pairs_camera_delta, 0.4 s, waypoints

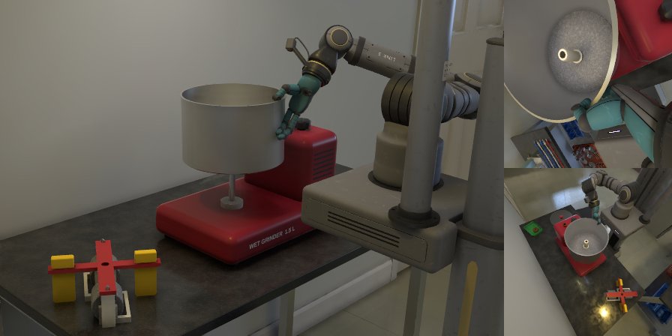R 59 -117 1570, -56 40 -72, -10 83 54, 39, tips 33 40 72, 9 88 102, 1 94 104. Base. Camera 731, 4 -94 -33

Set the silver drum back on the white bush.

position x=-2 y=+49 z=+18 rotation rx=+2.0 ry=-0.8 rz=+2.5 grip=-1 thumb thumb_x=-6 thumb_y=-3 thumb_z=-3 index index_x=+9 index_y=-1 index_z=+2 middle middle_x=+3 middle_y=-4 middle_z=+0 | base forward=+0 left=+0 turn_left=+0.0
